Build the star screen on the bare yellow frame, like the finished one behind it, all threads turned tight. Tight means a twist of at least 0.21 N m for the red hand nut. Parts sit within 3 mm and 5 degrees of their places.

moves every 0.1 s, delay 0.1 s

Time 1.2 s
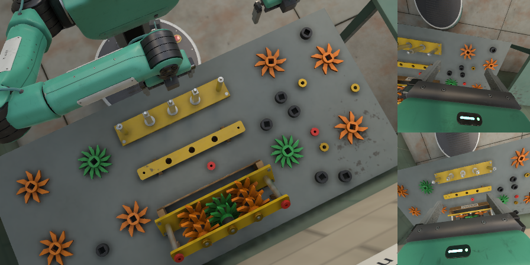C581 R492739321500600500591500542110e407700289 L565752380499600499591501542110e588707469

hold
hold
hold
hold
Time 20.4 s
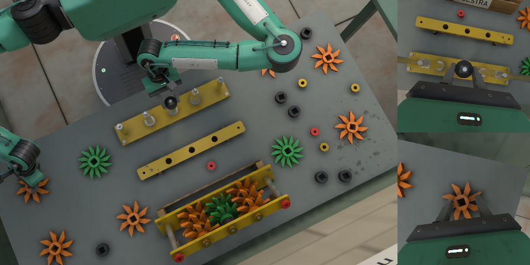C581 R365830258469587461422500563057e307756327 L489806324522587455410500457040e569746347

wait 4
R501500500
hold
R502500500
hold
hold
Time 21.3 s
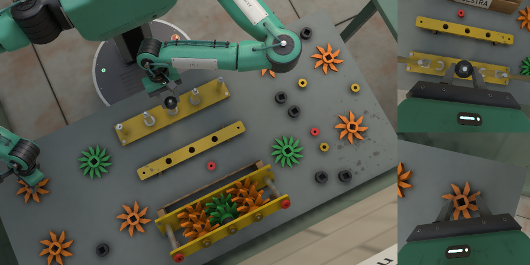C581 R365830259469587461422500563057e307756327 L489806324522586455410501456040e569746346

R501500500500499501460 L501512499
R501500500500498501460 L501525499
R501501499500500500460 L502538499
R501501499500502500471 L502545500
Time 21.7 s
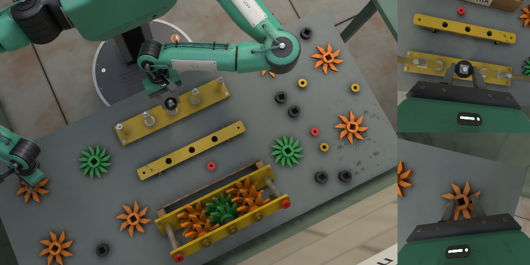C581 R365830259469587461421500561018e307756327 L489813324522586455410501456040e568751346

L501542500
L501534500
L501522500
L501512500500501500512
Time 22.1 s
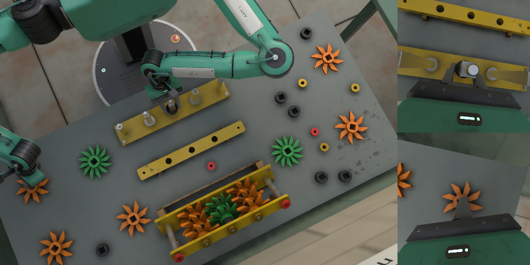C581 R365830259468587461422500563000e308756327 L489829324523586455410501456040e567761345

hold
hold
hold
L501499500
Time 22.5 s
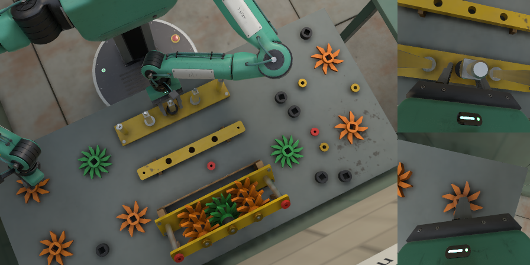C581 R365830259468587461422500563000e308756327 L489831324522586455410501457052e567761345

L501488500
L501474499
L501459499
R501498500 L502449499e505462503
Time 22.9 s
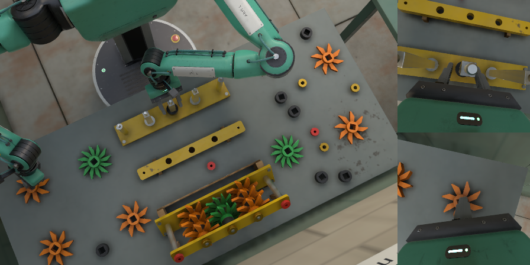C581 R365830259468587461422500563000e308756327 L489823324522586455410501457052e568758345

R503490500 L502445499e505461505
R507481501 L502444500500499500500
R516473503500498500500 L507446501
R525470505500496500500 L515450502500499500505
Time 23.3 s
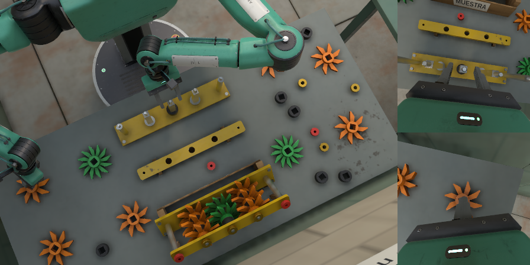C581 R368823259469587461422500562000e307756327 L490796325522586455410500457052e570739349

R534473507500495500500 L532467506
R539477508500494500500 L548484509500499500500
R541479509500492500500 L557496512
R541480510500491500500e515490476 L558500513500498500500
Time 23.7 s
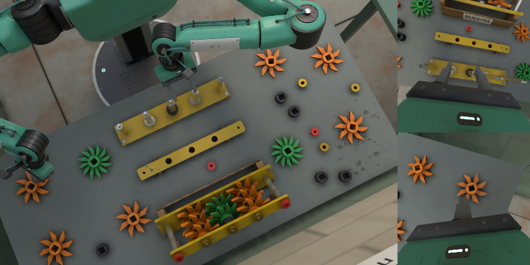C581 R383812263473587458416500554000e312751319 L507787329523586455410500456057e587735366

R539480511500491500500 L556501513
R538481511501491500500 L556501513501498500500
R539480511500490500500 L556502513501497500500
R539480513500489500500 L557504512
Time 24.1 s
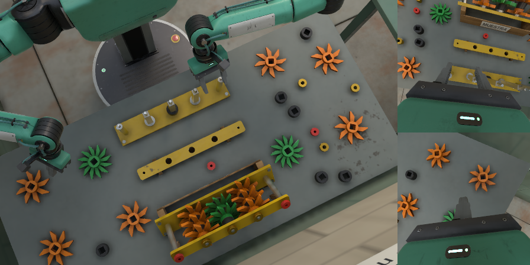C581 R399803268479587455409500542000e320746309 L531787335524587456412500453057e603740395

R538481514500489500500 L555508512500498500500
R538480514500489500500 L554512515500497500500
R537480515500489500500e526480479 L553516517
R537480516501489500500 L553519517500498499500
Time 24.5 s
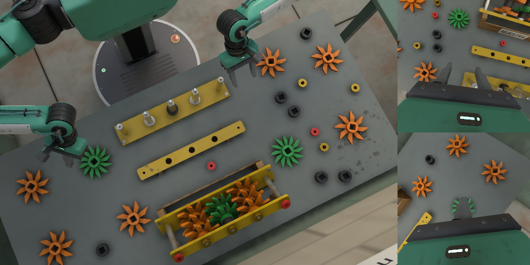C581 R413796274486586452404500529000e327742302 L551790340525587457413500450057e609745419

R536480518501488500500 L552519517500497499500
R535481519500488500500 L551519516500497500500
R535484520500488500500 L550519517500498500500
R537487522500488500500e534478483 L551519518500498500500
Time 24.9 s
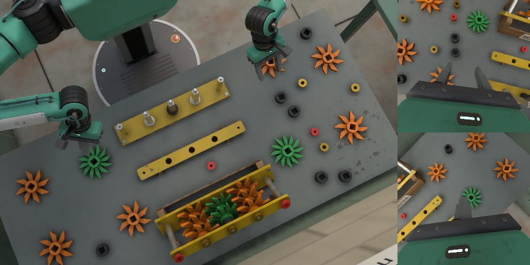C581 R428787283494586450401500512000e339733294 L573798348526587457415500447057e607752448

R537492524500488500500e537479484 L551519518500498500500
R536496525500489500500e540482484 L550519518500497500500
R536500526501489500500e542486484 L550519519
R535501527501489500500e544486486 L550518520500498500500
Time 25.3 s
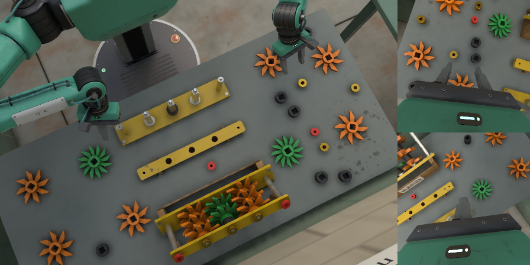C581 R446783295503586450400500493000e360723285 L598807358528587458417500444057e599754472

R534502528501490500500e546487488 L549519520
R533502528500491500500e549487490 L549519520500498500500e488503521
R533503529500492499500e551489493 L549519521501498499500e490503517
R532505528501493500500 L547519520e492500513
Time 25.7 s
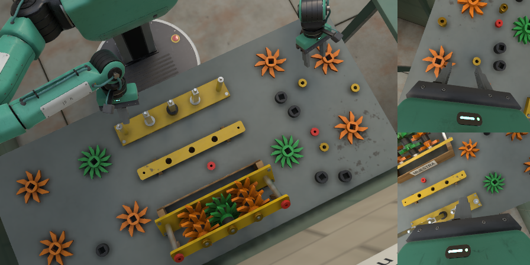C581 R458784306509586450402499481000e376719281 L617814366529587459418500442057e594754479

R525511522501495500500 L537522516500499500500e494500506
R517515515500496500500 L526523510
R508516507 L514520505
R503512502 L506514502
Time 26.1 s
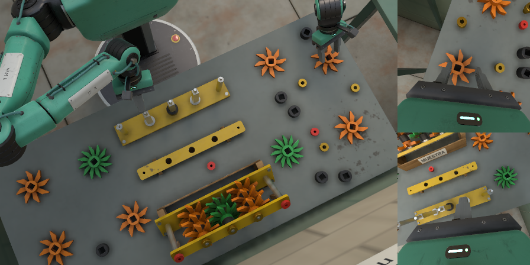C581 R468789316513586451404499474000e397718279 L632824373529587459419500442057e592754482

R500507500 L501507500
hold
hold
hold
hold
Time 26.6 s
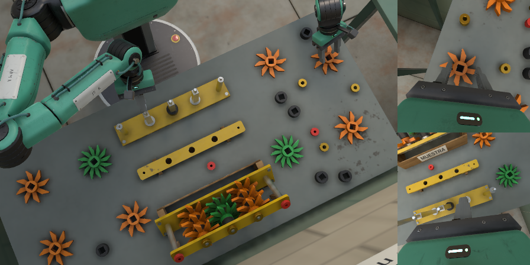C581 R468790316513586451404499474000e398719279 L632826374529586459419500442057e593754482

hold
R499501497 L498500498
R498501497
hold
L499500498
hold
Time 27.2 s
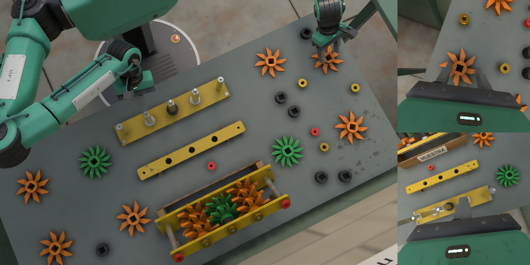C581 R468790316513586451404499474000e397719279 L631826373529586459419500442057e593754482

R499500498501500500540
R495493493501501500540 L500500499
R489484487500502499540
R477486476500504499534
R465496465500507500500
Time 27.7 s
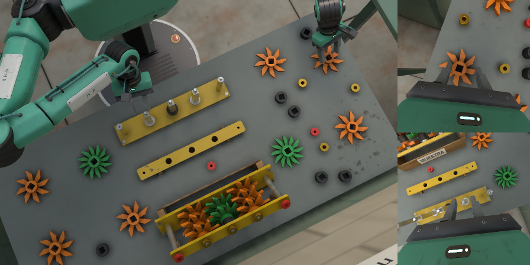C581 R465786312513587451403500476052e386718280 L632826373529587459419500442057e593754482

R458504459500510500500
R456508459500512500500
R456512460500513500500e444517516
R456515462500514501500
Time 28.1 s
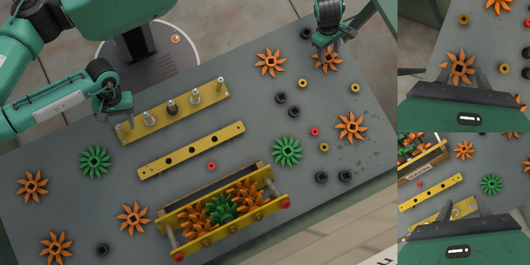C581 R448788296505587451400500491057e359726284 L632826373529586459419500442057e593754482

R456517464500515500500
R454518465500516500500
R452519467500516500500
R452518470499516501500
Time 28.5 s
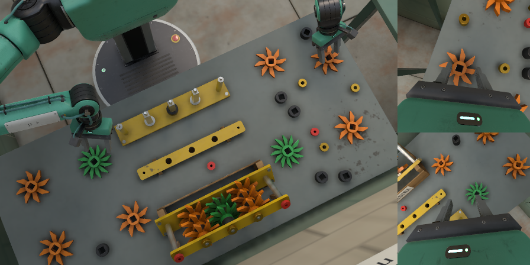C581 R431794282495587451400500510057e344734290 L632826373529586459419500442057e593754482

R451519472499516501500
R451519474500516500500e465515528
R448519476500516500500
R448518478500515500500
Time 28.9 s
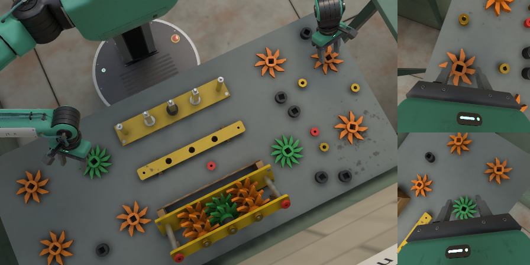C581 R408802269483587454407500536057e324744304 L632826373529586459419500442057e593754482

R448519480500515500500
R448519482500514500500
R447519483499512501500
R448519484499510501500
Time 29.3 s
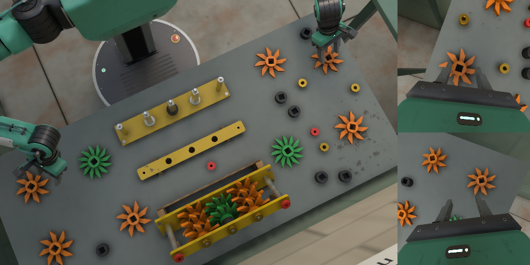C581 R385810261473587458416500554057e313751317 L631826373529586459419500442057e593754482

R457521487500508500500
R469524491500505500500
R483522494500502500500
R491517497500501500500
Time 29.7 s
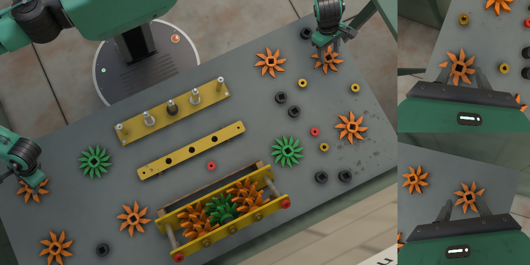C581 R369819257469587461422500562057e309754325 L631826373529586459419500442057e593754482

R497509498
hold
hold
hold
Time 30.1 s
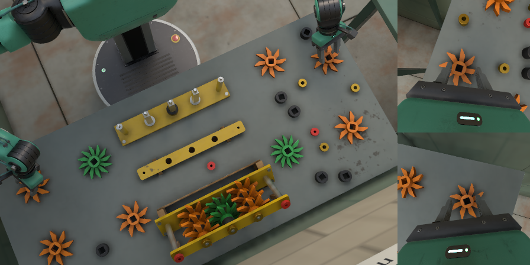C581 R367822256469587461422500563057e308755325 L631826373529586459419500442057e593754482

hold
hold
R501501500
hold
R501501499
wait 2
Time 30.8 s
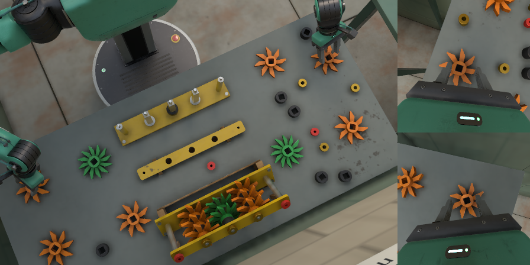C581 R368822257469587461422500563057e309755325 L631826373529586459419500442057e593754482

R494506503
R489510507
R491513506
R497513501
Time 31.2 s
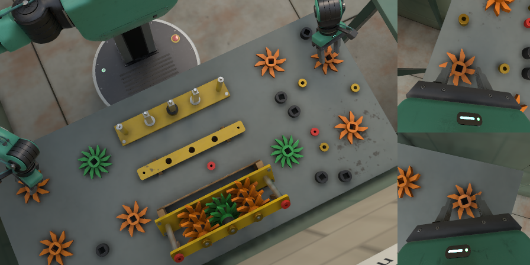C581 R365825259469587461422500563057e307755328 L631826373529586459419500442057e593754482

R500512499
R501510498
R500507499
R500504499
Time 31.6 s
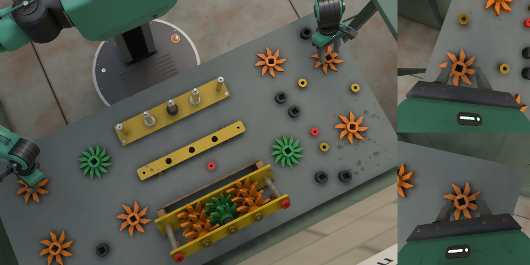C581 R365829259469587461422500563057e307755327 L631826373529587459419500442057e593754482

hold
R500502499
R500502499500500500460
R500501499500500500460
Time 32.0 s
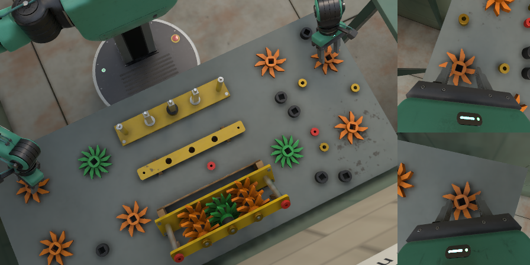C581 R365830259469587461422500563057e308755327 L631826373529586459419500442057e593754482

R500500499500500500460
R500501499500500500468
hold
hold
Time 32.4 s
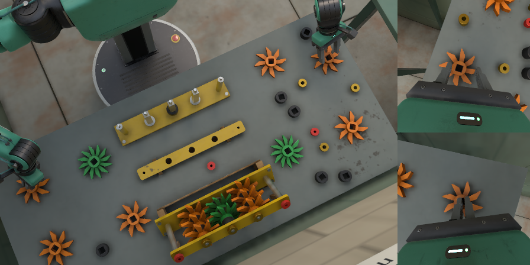C581 R365830259469587461422500563000e307755327 L631826373529586459419500442057e593754482

R501498499
R504488500
R509477502500499500500
R522471505501497500500
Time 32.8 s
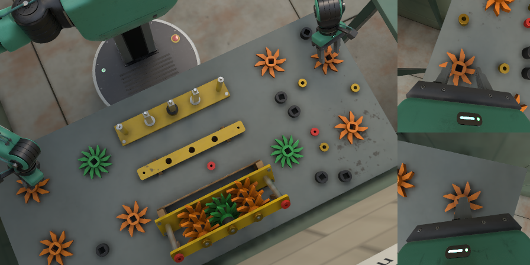C581 R365828259469587461422500563000e307755327 L631826373529586459419500442057e593754482

R535468507501495500500
R545470509500492500500
R548474511500491500500
R549475513500489500500
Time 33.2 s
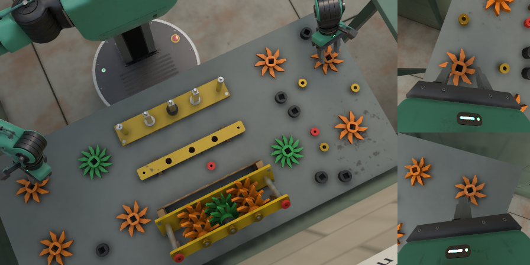C581 R381813263473587458417500555000e313752318 L632826373529587459419500442057e593754482

R549475513500488500500
R548475514500487500500e525474471
R548475516500487500500e529472470
R548473518500486500500e530473472
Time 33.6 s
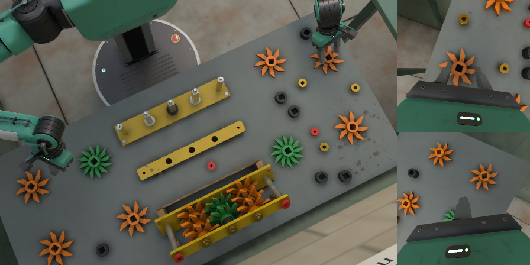C581 R401802269480586454408500540000e323744306 L631826373529587459419500442057e593754482

R548475520501485500500
R545476520501486500500
R545476523501486500500
R546478525500485500500e538474478
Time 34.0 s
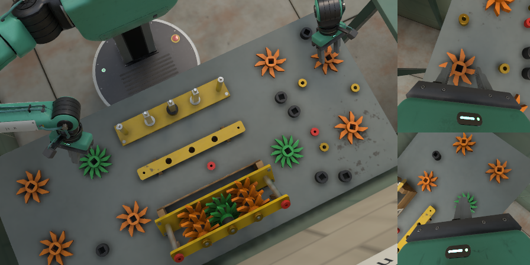C581 R421791278490587451402500520000e338734294 L631826373529586459419500442057e593754482

R545482527500485500500e540473480
R545489530500485500500e545476480
R545495532501486499500e549480481
R545500534501486499500e555482483
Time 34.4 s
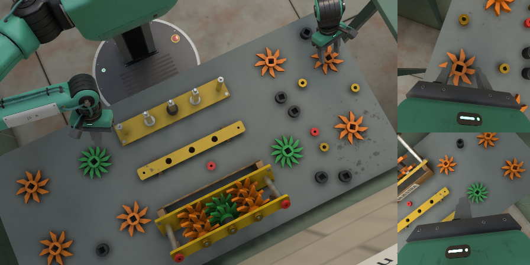C581 R438784289499586449400499501000e351725288 L632826373529586459419500442057e593754482

R544501535501487500500
R542502536500488500500
R540503535500490500500
R532510529501493499500
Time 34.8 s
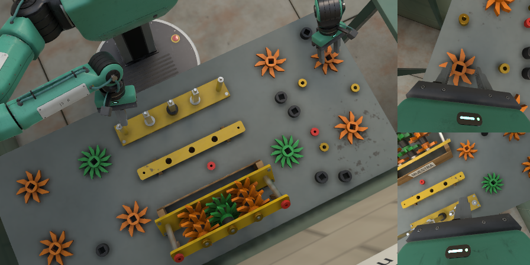C581 R457784305509586450402499482000e377718281 L632826373529587459419500442057e593754482

R523516521501495499500
R513517511
R506513504e516502499
R501508501
